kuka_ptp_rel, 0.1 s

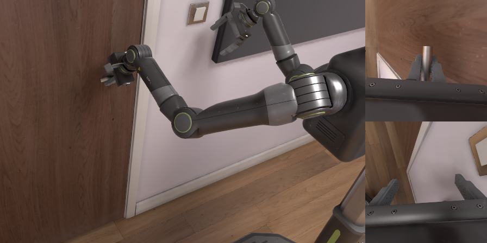R joints 53 -20 86 8 -102 125, 626 94 1140, 39 47 -79, 92 -20 34, 110. L joints 38 36 67 19 -72 -89, 706 507 1007, 55 26 -79, 82 0 57, 16. Torso joints 806. Camera -383 1035 1909, 58 -48 -66, -53 -83 15

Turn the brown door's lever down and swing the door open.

R: PTP_REL {A1 0.02, A2 0.01, A3 -0.07, A4 0.01, A5 0.05, A6 0.01}
L: PTP_REL {A1 0.10, A2 0.54, A3 -1.06, A4 2.85, A5 0.41, A6 -0.16}
L: GRIP(0.3)
